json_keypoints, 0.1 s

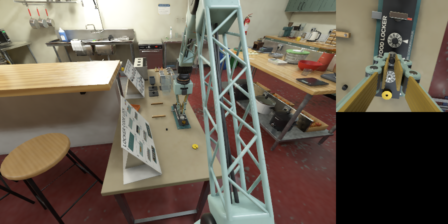R 736 -358 70, 0 0 -100, -39 -92 0, 13. Base. Head -31 36. Camera 55 165 680, 69 -41 -59, -51 -86 0
{"arm": {"points": [736.2, -358.0, 190.1, 742.3, -342.7, 70.1, 729.6, -373.1, 70.1]}, "base": [0.0, 0.0, 0.000], "head": [-0.538, 0.628]}

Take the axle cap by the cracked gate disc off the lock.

{"arm": {"points": [736.2, -357.8, 194.1, 739.8, -348.7, 74.1, 732.1, -367.1, 74.1]}, "base": [-0.1, -0.1, 0.000]}
